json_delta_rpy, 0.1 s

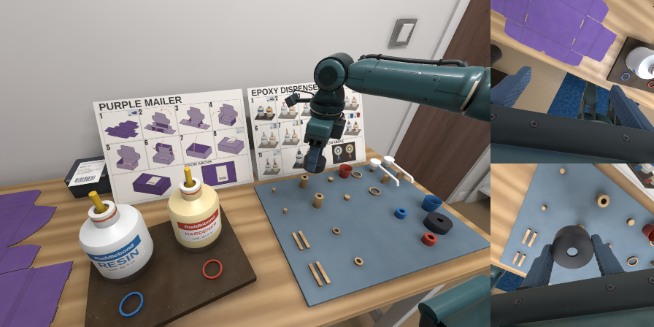R 479 -335 169, 0 -1 -100, 68 -74 1, 53. L 412 442 423, 0 0 -100, 16 -99 0, 110. Base. Head -19 36. Camera 112 -28 488, 76 -26 -59, -32 -95 0

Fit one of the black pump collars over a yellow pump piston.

{"right": {"position": {"x": -1.0, "y": 22.6, "z": 10.1}, "rotation": {"roll": -0.1, "pitch": -0.4, "yaw": 3.1}, "grip": 0.43}}
